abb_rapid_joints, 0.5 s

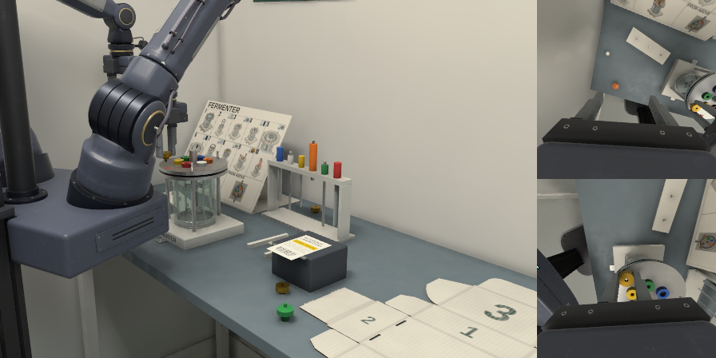R joints -6 39 32 113 -46 55 -5, 368 -31 968, 0 0 -100, 96 -28 0, 26. L joints -18 23 -9 96 -18 66 10, 462 185 1072, 0 0 -100, -13 -99 0, 82. Torso joints 567. Base. Camera -710 -932 1290, 84 47 -27, 49 -87 0
T_ROB_R: MoveAbsJ [-6.5,39.5,31.5,113.2,-45.8,54.9,-5.0], vmax, fine, tool0;
T_ROB_R: g_MoveTo 25.7;
T_ROB_L: MoveAbsJ [-17.5,23.3,-8.8,95.5,-18.1,65.6,9.9], vmax, fine, tool0;
T_ROB_L: g_MoveTo 81.8;
Set_torso [567.2];
Set_base [0.0,0.0,0.0];

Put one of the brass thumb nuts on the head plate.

T_ROB_R: MoveAbsJ [-9.5,39.0,27.3,113.3,-43.7,52.8,9.8], vmax, fine, tool0;
T_ROB_R: g_MoveTo 0.4;
Set_base [-0.1,0.0,0.0];
